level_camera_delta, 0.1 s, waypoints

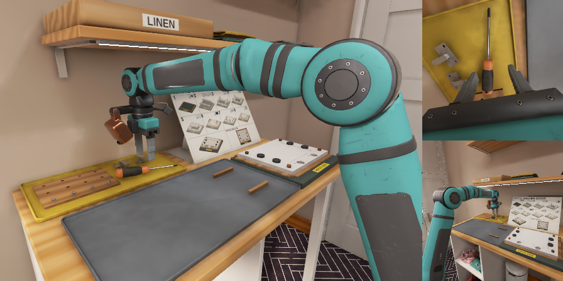R -208 275 731, 1 100 0, 70 0 -71, 60. Base. Camera 352, 0 30 95, 100 -1 0

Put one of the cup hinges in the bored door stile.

R421516541500500500500 B500500500
